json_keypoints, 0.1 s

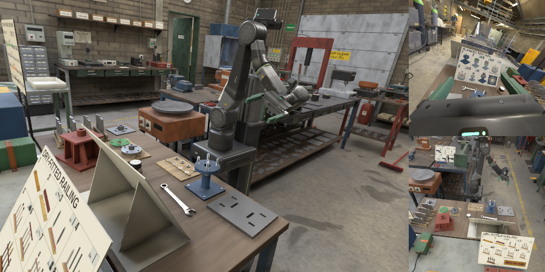R 259 363 342, 98 -9 -17, -2 -92 39, 110. Base. Camera 989 879 548, -63 -69 -35, -76 65 9
{"arm": {"points": [140.8, 373.2, 362.9, 259.6, 422.5, 317.3, 257.5, 302.6, 367.4]}, "base": [0.0, 0.0, 0.000]}

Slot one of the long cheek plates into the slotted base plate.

{"arm": {"points": [140.8, 373.2, 363.1, 259.5, 422.6, 317.3, 257.5, 302.6, 367.3]}, "base": [26.0, -0.9, 0.000]}
